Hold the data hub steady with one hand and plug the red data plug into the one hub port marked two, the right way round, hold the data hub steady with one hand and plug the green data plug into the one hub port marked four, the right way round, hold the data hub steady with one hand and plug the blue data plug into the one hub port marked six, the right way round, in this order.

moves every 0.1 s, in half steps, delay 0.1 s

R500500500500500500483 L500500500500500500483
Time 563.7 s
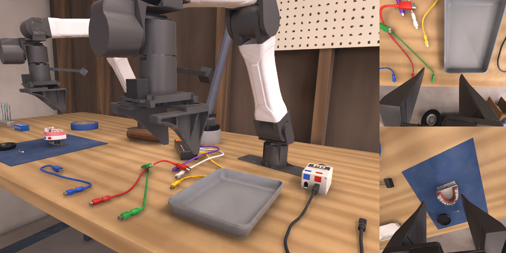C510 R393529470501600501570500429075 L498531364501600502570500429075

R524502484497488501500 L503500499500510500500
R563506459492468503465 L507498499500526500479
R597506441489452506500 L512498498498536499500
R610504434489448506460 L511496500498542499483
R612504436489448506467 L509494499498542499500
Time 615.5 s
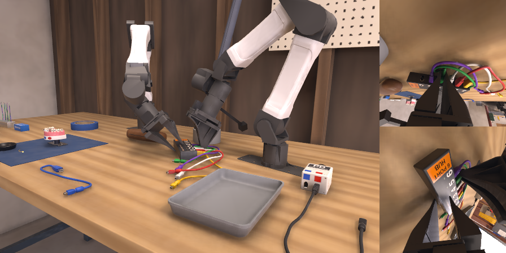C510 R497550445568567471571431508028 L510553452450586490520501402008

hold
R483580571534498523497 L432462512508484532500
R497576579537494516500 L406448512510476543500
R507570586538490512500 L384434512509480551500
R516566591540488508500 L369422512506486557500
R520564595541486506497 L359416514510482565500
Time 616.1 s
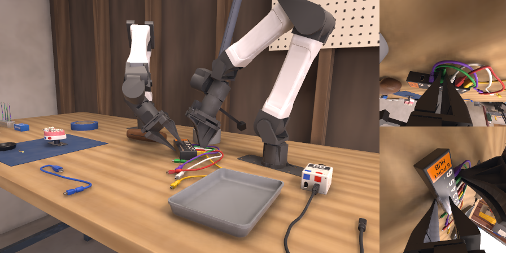C510 R497549445569566471571430508026 L509552451451586490521500402008

R525560600542484503500 L354410517514472575500
R530558604543484501500 L347404518517466583500
R535556608546482500500 L338396518518462590500
R537558618548480499500 L326380516516468591500
R542558626553478498500 L314366515515472593500
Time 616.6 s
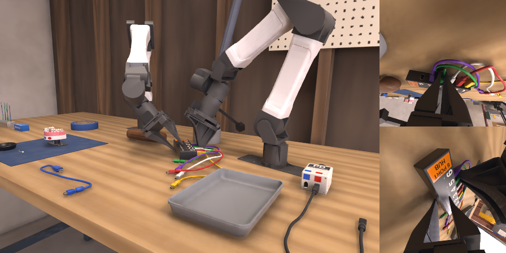C510 R498549445570566471570429508026 L507552451447584488523501403008

R542558626 L306362518519466593500
L302362521526456593500
L305364520522458596500
R540558626 L312370518517464598500
R533560612548482501500 L336388518513472588500
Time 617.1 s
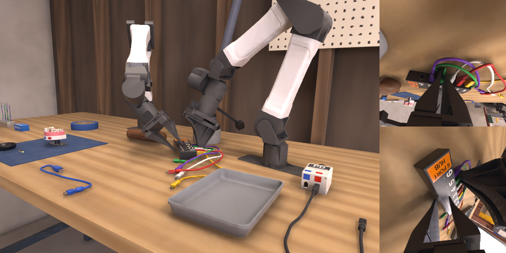C510 R498549445569566471570430508026 L507552451451586489522500403008

R523562599542486505508 L362410518512476575500
R508568588538490512500 L391432517509480560500
R493574579536494517500 L419454516507486544500
R477578564533500525500 L450472509503492529500
R460584555529504530500 L481488505500498515500
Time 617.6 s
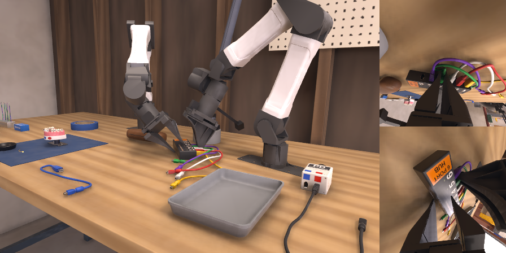C510 R497550445568568471572431508035 L508552452451586491522502402008

R444588546526508535500 L509504499497500501500
R432592538524512541500 L531514494496504490500
R443590543525510539500 L521510496496502494500
R451588549526508535500 L506502496496500498500
R451588549526506535500 L503502497498500499500
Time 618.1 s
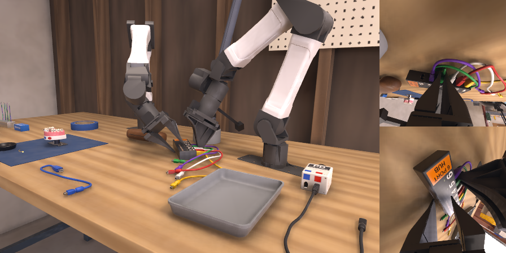C510 R496550445567568471572431507035 L508553452450586490522502402008

R449588548
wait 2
R466564535520504526506 L505502498498502499510
R480540526513504516500 L505500498498502499507
R487518516507502509500 L505498498
R491496507503502503500 L505490498
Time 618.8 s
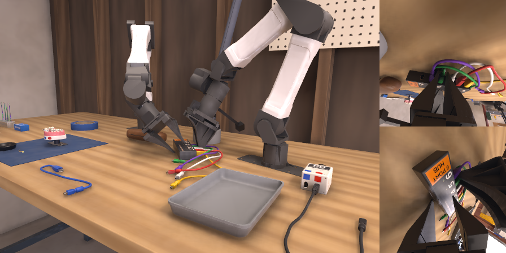C510 R497550445568567471572431508041 L508553452449586490521501402015

R485476500503500503500 L506472500500500500500
R475456492500500504497 L507454505502502501503
R460444472493494510500 L502448505499514502500
R445446460490488518497 L498454504497530501504
R427460447486482527500 L497462503496548500500
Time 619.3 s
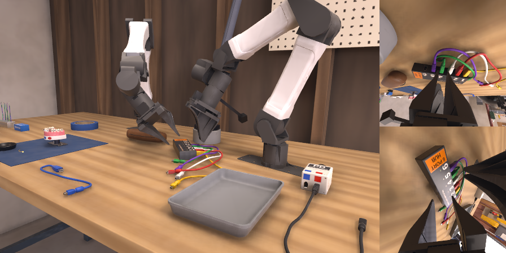C510 R489541441565571472575435512035 L509544452449586494512500401022

R410480440487476536497 L495468502494560498500
R400496434488472538500 L491470501494564498500
R401502432487470540497 L491474501494564500500
R402504433487470540500 L490474502496564500500
R401504430487470540497 L492474503496564500503
